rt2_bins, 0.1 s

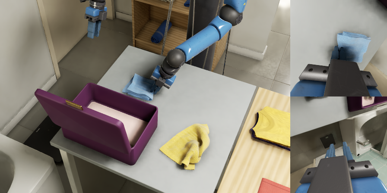R 437 -305 212, 38 0 -93, 93 0 38, 28. L 440 7 21, 11 -36 -92, 14 -92 38, 6. Base. Camera 1448 541 1225, -58 -34 -74, -50 87 0

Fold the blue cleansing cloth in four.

0 128 128 128 128 128 128 178 128 127 131 128 128 128 242 128 128 128
